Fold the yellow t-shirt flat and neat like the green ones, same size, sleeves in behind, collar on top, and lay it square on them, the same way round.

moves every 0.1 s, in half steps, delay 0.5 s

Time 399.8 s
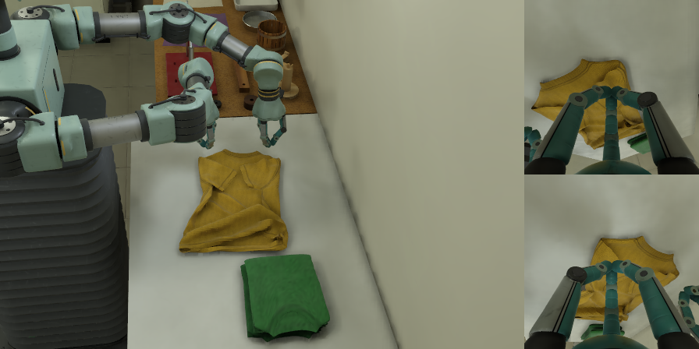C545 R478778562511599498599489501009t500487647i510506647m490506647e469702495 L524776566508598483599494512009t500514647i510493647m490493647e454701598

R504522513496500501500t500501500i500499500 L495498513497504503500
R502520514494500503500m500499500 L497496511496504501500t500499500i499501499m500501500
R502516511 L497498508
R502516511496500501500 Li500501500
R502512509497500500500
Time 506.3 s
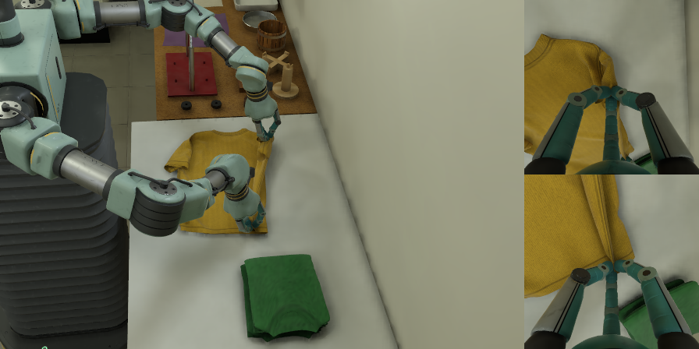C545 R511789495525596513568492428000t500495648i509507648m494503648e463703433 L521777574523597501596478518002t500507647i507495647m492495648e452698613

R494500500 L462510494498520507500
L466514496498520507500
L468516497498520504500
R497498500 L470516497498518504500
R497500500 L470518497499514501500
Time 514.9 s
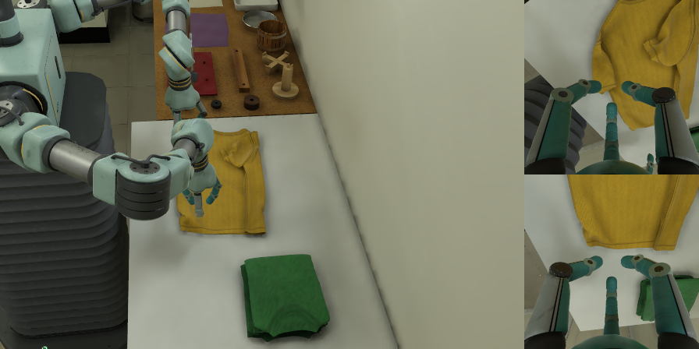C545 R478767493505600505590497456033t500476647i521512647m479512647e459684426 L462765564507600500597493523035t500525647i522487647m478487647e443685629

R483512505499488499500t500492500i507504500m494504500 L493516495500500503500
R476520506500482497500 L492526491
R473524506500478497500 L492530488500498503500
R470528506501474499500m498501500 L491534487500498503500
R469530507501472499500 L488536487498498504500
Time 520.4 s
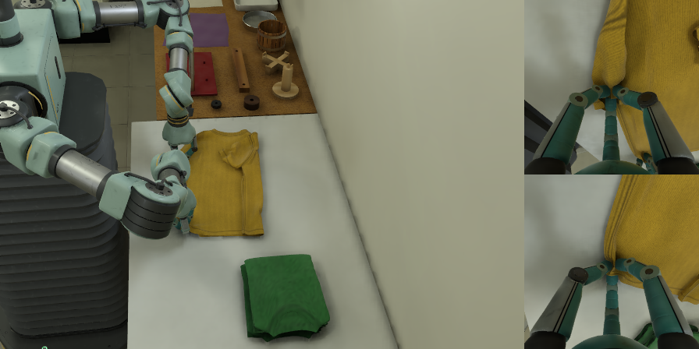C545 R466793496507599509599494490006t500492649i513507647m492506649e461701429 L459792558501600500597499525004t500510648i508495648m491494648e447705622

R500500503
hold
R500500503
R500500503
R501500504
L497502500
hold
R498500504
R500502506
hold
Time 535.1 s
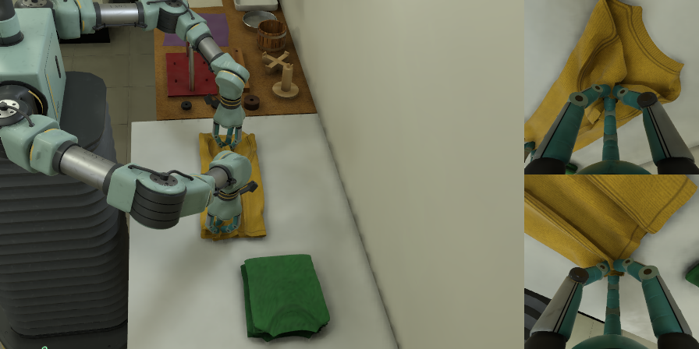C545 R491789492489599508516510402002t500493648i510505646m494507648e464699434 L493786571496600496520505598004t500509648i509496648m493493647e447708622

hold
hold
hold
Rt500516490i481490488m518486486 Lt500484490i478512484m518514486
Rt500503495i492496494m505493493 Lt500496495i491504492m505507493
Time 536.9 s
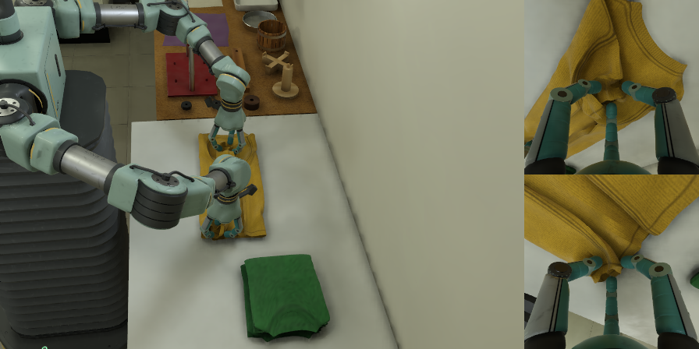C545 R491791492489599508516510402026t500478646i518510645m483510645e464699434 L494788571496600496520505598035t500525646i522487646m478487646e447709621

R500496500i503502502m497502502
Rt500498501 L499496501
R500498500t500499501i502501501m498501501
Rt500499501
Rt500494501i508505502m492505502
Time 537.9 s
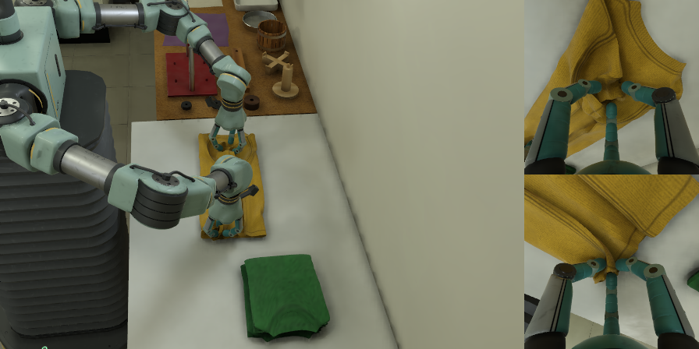C545 R492791491489599508516510402020t500481646i515508645m485508645e464700434 L494788571496600496520505598035t500525646i522487646m478487646e447708621

R500496497 L500498500
R503496494
R507496490 L503498500
R509498489 L503498500
R511498485 L504496499
R511498482 L506494497
R514498479 L506488497
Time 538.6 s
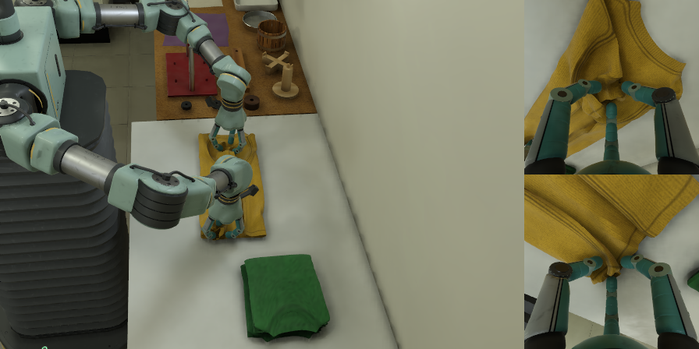C545 R492791491489599508516510402032t500476646i521512647m479512647e464699434 L494788571496600496520505598035t500525646i522487646m478487646e447708621

R514496477 L507484499
R515494472 L509478498
R512490472 L507472496
R512484475 L507464493499502499500
R509476478500498500500 L505458493499506499500
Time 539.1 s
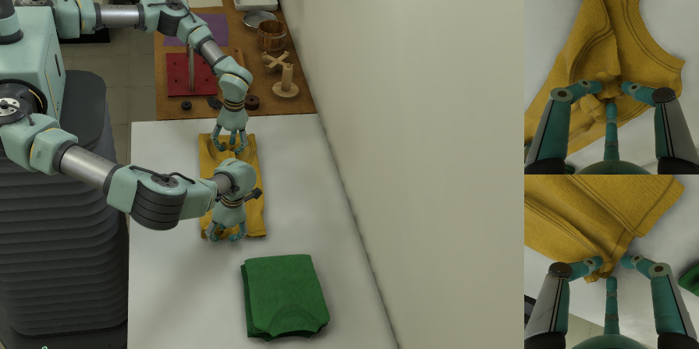C545 R495791488488599508516510402032t500476646i521512647m479512647e463700433 L496788571496600496520505598035t500525646i522487646m478487646e448708619

R505466482500494500500 L505452490499510499500
R501458486500492497500 L502446490500512500500
R496452490 L500444489500514500500
R493448493500494500500 L500442489500514500500
R493448495500494500500 L499446487499512499500
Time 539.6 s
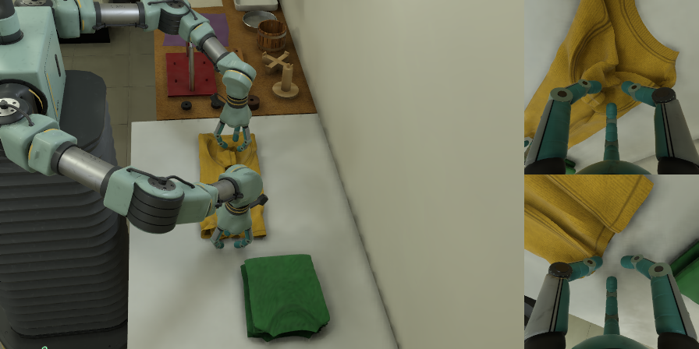C545 R498790482488599508516510402032t500476646i521512647m479512647e462698431 L498782570497600495521505598035t500525646i522487646m478487646e449704618

R493450498500494500500 L499448487499510499500
R493454498500496500500 L499454490499510499500
R492460500500496500500 L499460493500508500500
R493474501 L497474497500506500500
R496488501 L497486500
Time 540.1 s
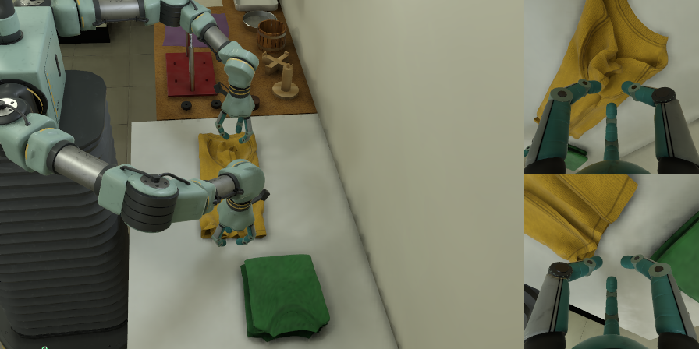C545 R499780479489599508521510403032t500476646i521512647m479512647e460692427 L499771567496600495530505595035t500525646i522487646m478487646e450697617

hold
hold
hold
L486504505
L474512507
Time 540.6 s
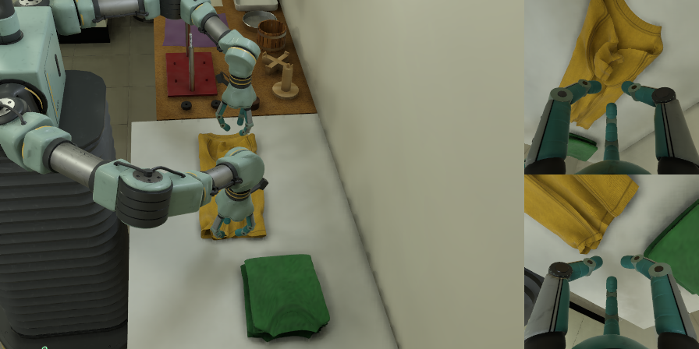C545 R498772478489599508524511403032t500476646i521512647m479512647e459688425 L499762565497600495536506593035t500525646i522487646m478487646e450692616

L461520511499502499500
R497496503 L458524511500504497500
L457530512500504497500
L457534512500504497500
L460538512500504497500
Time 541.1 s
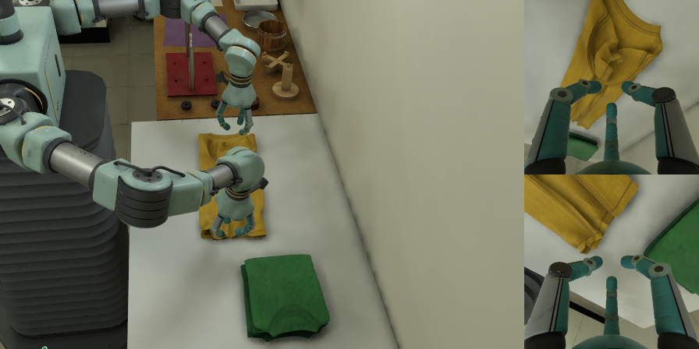C545 R498772478489599508524511403032t500476646i521512647m479512647e459688426 L499763565497600495536506593035t500525646i522487646m478487646e450692618

L461540511500504497500
L468544510500504497500
L473546509500504497500
L480548508500504497500
L484546506500504497500
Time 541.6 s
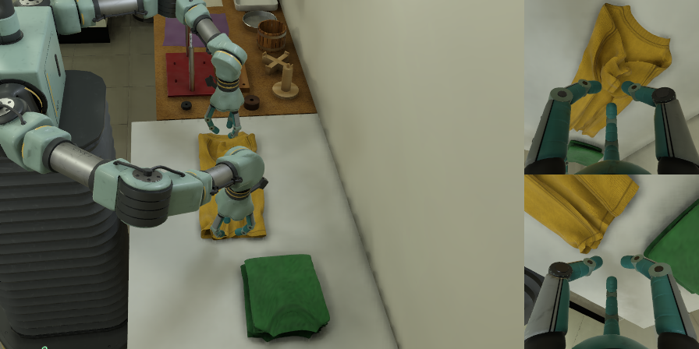C545 R498772479489599508524511403032t500476646i521512647m479512647e459688426 L490770568499600495539505592035t500525646i522487646m478487646e446697625

L488546505500504497500
L493542504
L497538503500504497500
L500532503
L504520502t500499500
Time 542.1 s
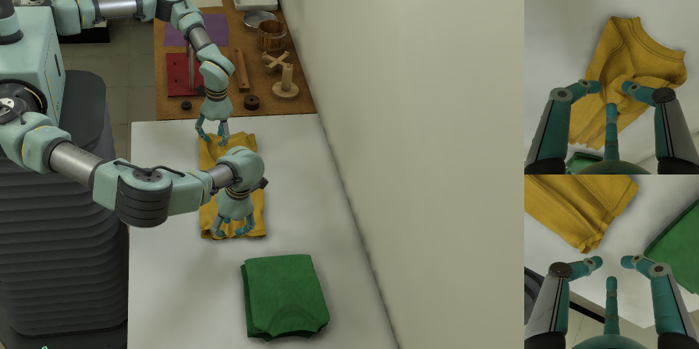C545 R498772479489599508524511403032t500476646i521512647m479512647e459688426 L484780569501600496542504591035t500525646i522487646m478487646e444703628

L513508502t500496499i495502499m505503499
L517500501t500493498i491505497m509505497
L521498502t500493497i491505496m509506496
L521496502t500496499i495503499m505503499
L524496502t500499501i500500501m500500501
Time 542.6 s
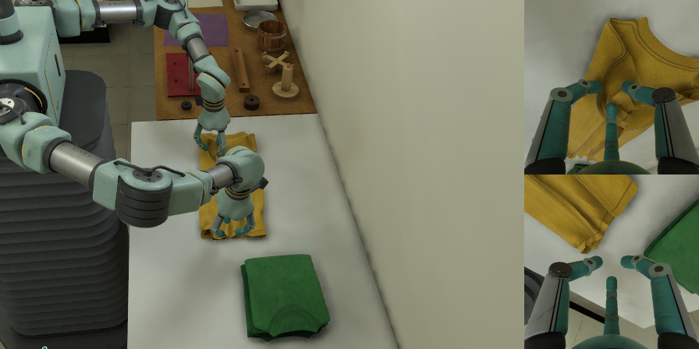C545 R498772479489599508524511403032t500476646i521512647m479512647e459688426 L483790570502600496544503590035t500525646i522487646m478487646e444709628

L527496503t500501502i503499502m498499502
L528498501i502499501
L530496503i501499501
L528496501
L531494501i501499501m499499501
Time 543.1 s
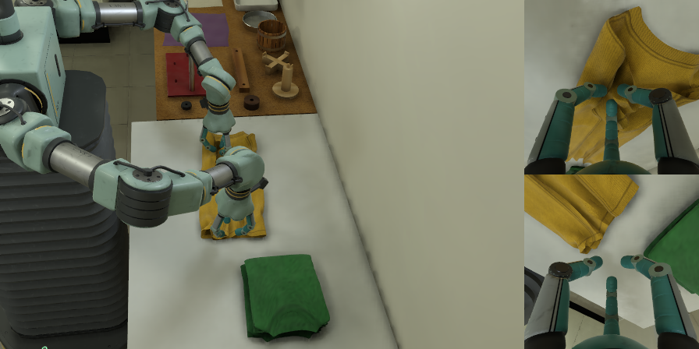C545 R498772479489599508524511403032t500476646i521512647m479512647e459688426 L488790570502600496544503590017t500518644i514492643m486492644e445709625

L530494500
L528494501m499499501
L525492501
L525486501m499500500
L523480498
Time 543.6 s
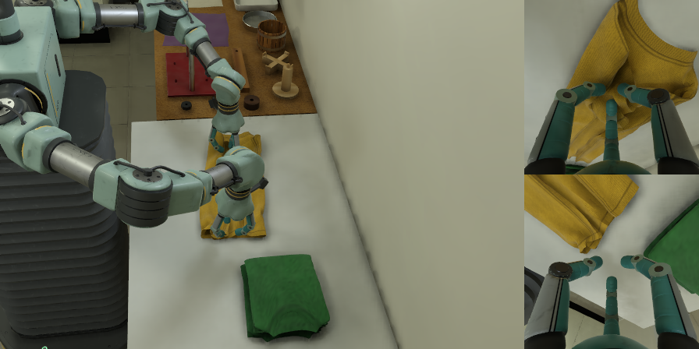C545 R498772479489599508524511403032t500476646i521512647m479512647e459688426 L495790570502600496544503590021t500519646i516490645m485491645e447709621

L517472495500504500500
L513464493500506500500
L509456492500508500500
L505452487500508500500
L502450487500508500500t500506501i505497501m495497501
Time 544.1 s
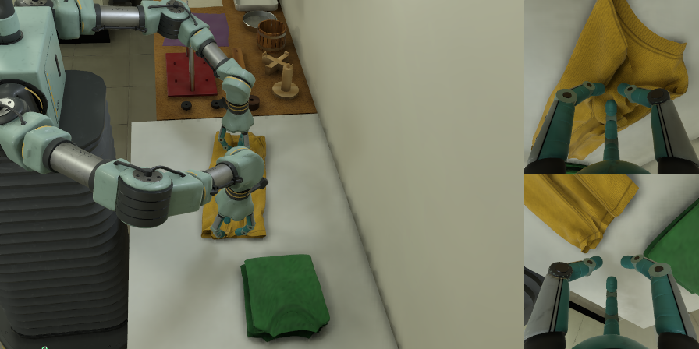C545 R498772478489599508524511403032t500476646i521512647m479512647e459688426 L502789570502600496544503590022t500519646i517490646m484490646e449708616

L502450487501506499500
L502454490500506497500
L500460492t500502500i502499500m498499500
L499474496
L497486500500502500500
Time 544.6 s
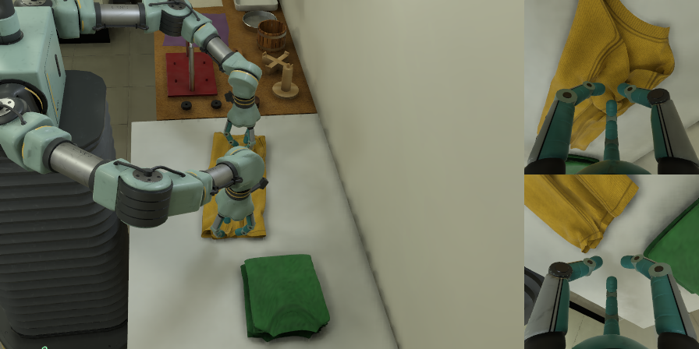C545 R498772478489599508524511403032t500476646i521512647m479512647e459688426 L505780568502600496549503587023t500519646i517490646m483490646e451703614

hold
L496498501
hold
hold
hold
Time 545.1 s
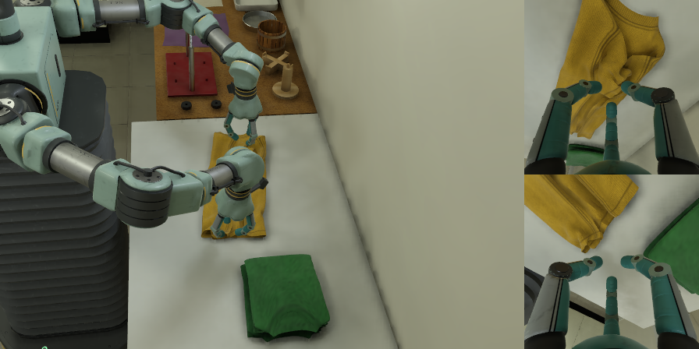C545 R498772478489599508524511403032t500476646i521512647m479512647e459688426 L506772566503600496551502586034t500525647i522487647m478487647e451698613

L497498503500502500500t500508500i507496500m493496500
L497498503501504499500t500515500i513493500m487493500
L494498503502510496500
L493496504503514494500
L490496507505520493500
L490496507506524492500
L488498505507530490500
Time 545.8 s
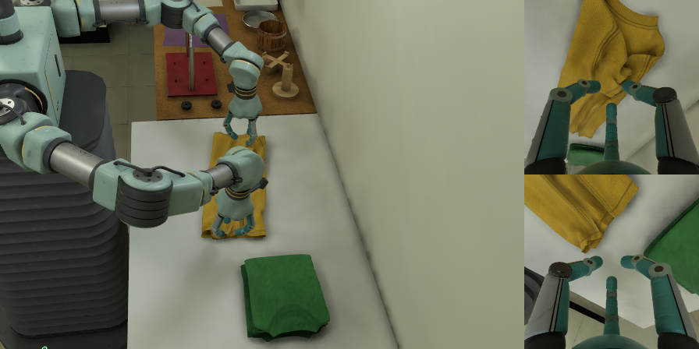C545 R498772478489599508524511403032t500476646i521512647m479512647e459688426 L506772566502600496553502585048t500533647i527484647m473484647e451698613

L488498505506532489500
L488498508508536488500
L487498509508536488500
L484500509509538486500
L486502508509538486500
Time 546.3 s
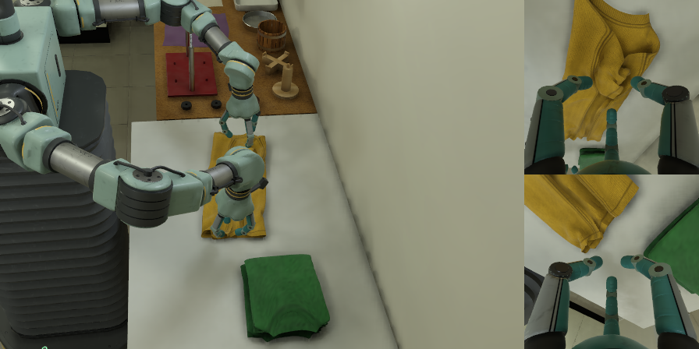C545 R498772479489599508524511403032t500476646i521512647m479512647e459688426 L504772567507600499566496575064t500540647i535480647m466480647e451696616

L486504508509540486500
L487506509509540486500
L486510508509540486500
L486512508509538489500
L486514508509534489500
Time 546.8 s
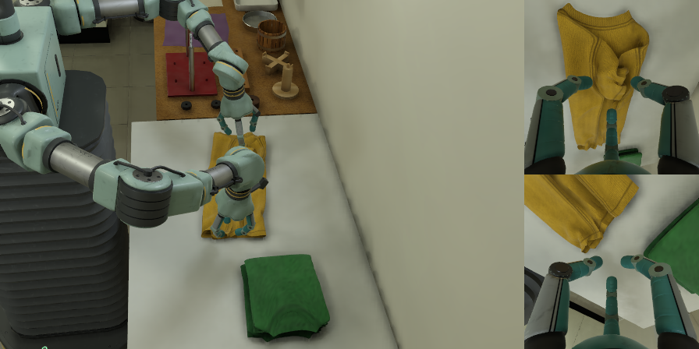C545 R498772478489599508524511403032t500476646i521512647m479512647e459688426 L502773568518598502583484553064t500540647i535480647m465480647e449695620

L488516508508532488500
L488518508506530489500
L490518507506526492500
L491518505505522493500
L493518504503516494500
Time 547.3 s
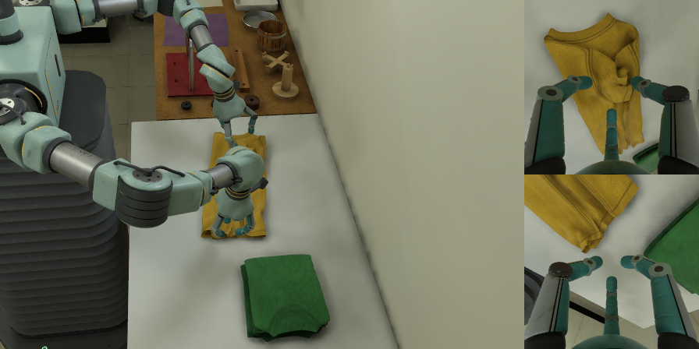C545 R498772479489599508524511403032t500476646i521512647m479512647e459688426 L500775570528596502593472524064t500540647i535480647m465480647e447694624

L494518503502512496500
L494518503
L497518503501502499500
L497518503
L499518501e505512490
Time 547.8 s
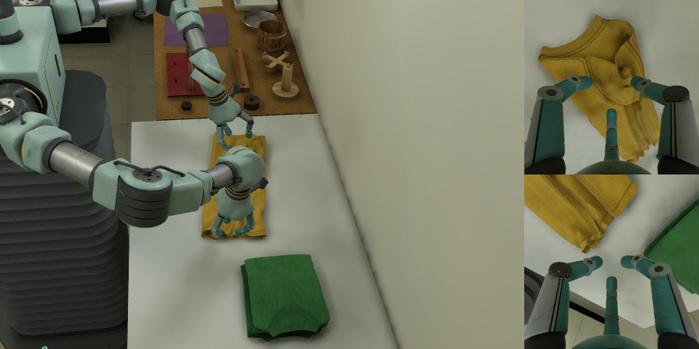C545 R498772479489599508524511403032t500476646i521512647m479512647e459688426 L499780571535594500594465504064t500540647i535480647m465480647e445696627

L497518500e502508496
L497516500
L497514500
L499512501
L497512503
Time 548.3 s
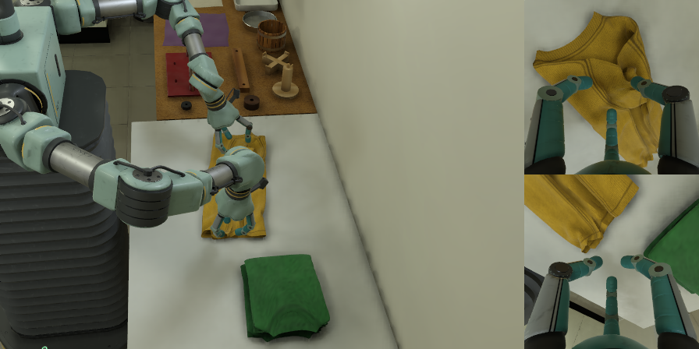C545 R498772479489599508524511403032t500476646i521512647m479512647e459688426 L498784571535594500593465501064t500540647i535480647m465480647e445699627

L497510503
L496506501
L497504500
hold
hold
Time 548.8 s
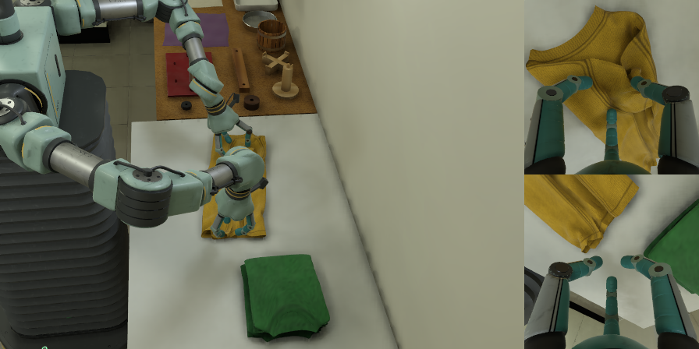C545 R498772479489599508524511403032t500476646i521512647m479512647e459688426 L498788571536593500593464501064t500540647i535480647m465480647e446701626

hold
L496498501
L493498501
L489498502
L486498502
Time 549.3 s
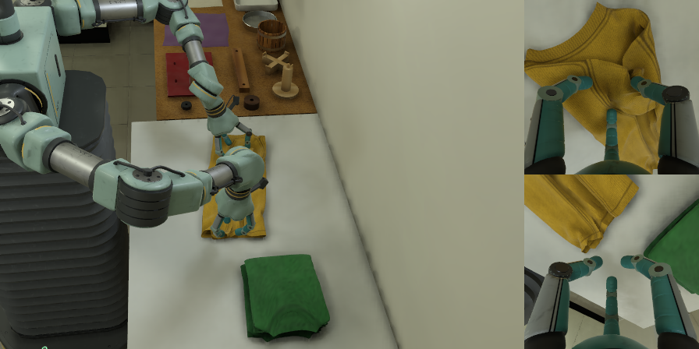C545 R498772479489599508524511403032t500476646i521512647m479512647e459688426 L498790571536593500593464501064t500540647i535480647m465480647e446702625

L486496502
L486496499
L486496499
L487498501
L489498502
L489498502
hold
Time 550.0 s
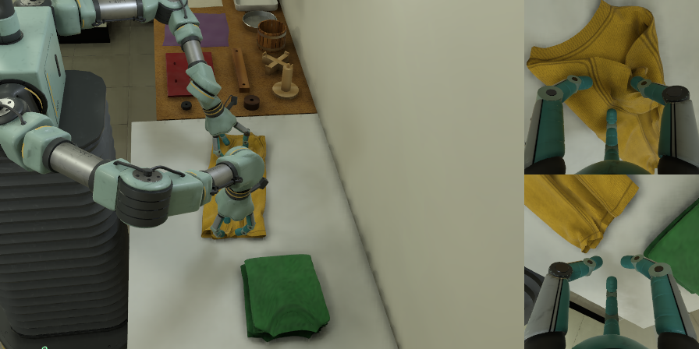C545 R498772479489599508524511403032t500476646i521512647m479512647e459688426 L496790571536593500593464501064t500540647i535480647m465480647e445702626

hold
hold
hold
L497498500500500494500
L496498501499500490500
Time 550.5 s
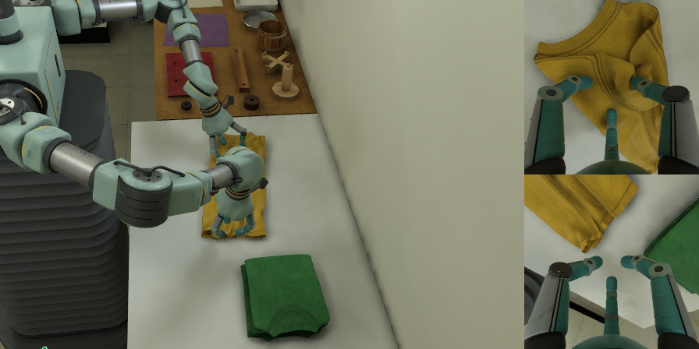C545 R498772479489599508524511403032t500476646i521512647m479512647e459688426 L494790571536593500593464501064t500540647i535480647m465480647e445702627

L496500501501500486500
L496498501499500484500
L494498500501502483500
L494498500499502484500
L494498500
L493498501
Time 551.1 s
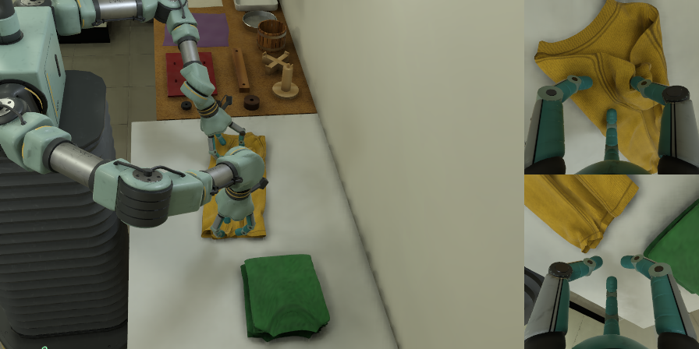C545 R498772479489599508524511403032t500476646i521512647m479512647e459688426 L494790571540592500592460501064t500540647i535480647m465480647e444703628

L490498501
L489498502
L487498501
L486498502
L487498501
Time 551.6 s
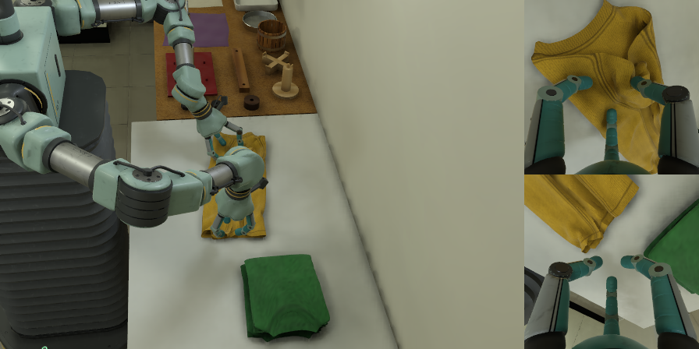C545 R498772479489599508524511403032t500476646i521512647m479512647e459688426 L493790571548588500588452501064t500540647i535480647m465480647e443705630

L487498501
L489498500
L490498501
hold
hold
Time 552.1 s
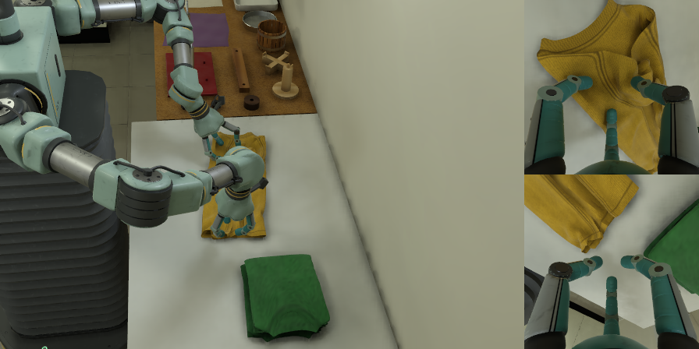C545 R498772479489599508524511403032t500476646i521512647m479512647e459688426 L491790571548588500588452501064t500540647i535480647m465480647e442705630

hold
L496498501
L496498501500498503500
L493498501
L493498501500500503500
L490498501500500503500
L490498501500500503500
L487498501500500503500
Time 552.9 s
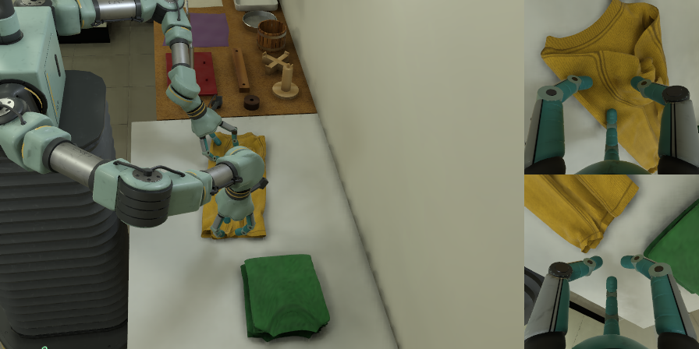C545 R498772479489599508524511403032t500476646i521512647m479512647e459688426 L490790571548588500588452501064t500540647i535480647m465480647e442705631

L486498499500500503500
L484498501500500503500e503492497
L486498499500500503500e503492497
L487498501500502503500e501494499
L487498501501500504500
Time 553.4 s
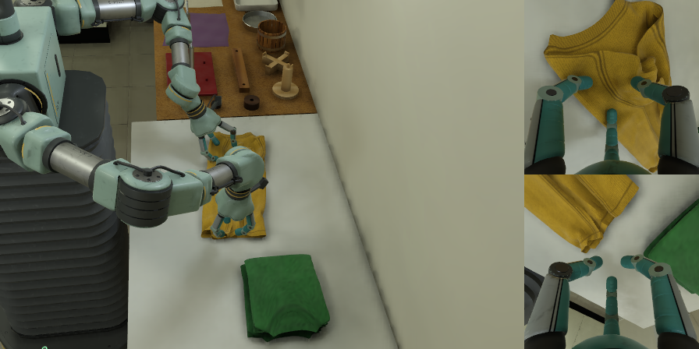C545 R498772479489599508524511403032t500476646i521512647m479512647e459688426 L488790571546589500589454501064t500540647i535480647m465480647e442705631

L489498502
L490498501500500503500
hold
hold
hold
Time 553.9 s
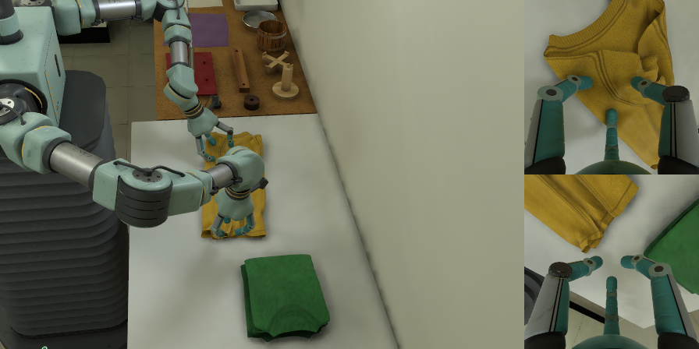C545 R498772479489599508524511403032t500476646i521512647m479512647e459688426 L485790571544590500590456501064t500540647i535480647m465481647e442704631

L493494501t500495500i496502500m504502500
L490488501m505502500
L492480500500500503500t500495500i496502500
L497474500498498507500t500498500i498500500m502501500
L501470499498498510500t500494498i493504498m507504498
L506466497497498511500t500498500i498501500m502501500
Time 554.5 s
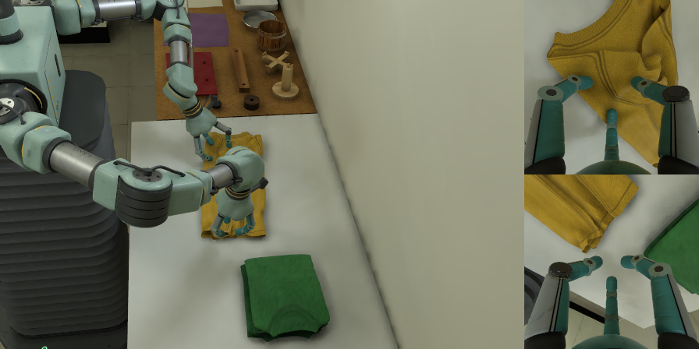C545 R498772479489599508524511403032t500476646i521512647m479512647e459688426 L484790571542591500591458501064t500540647i535481647m465481647e442703631

L507462493498498513500t500495499i494503499m506503499
L510462491497498514500t500501501i501499501m498499501
L516462488498498515500
L519464485498498515500
L525466483498498515500
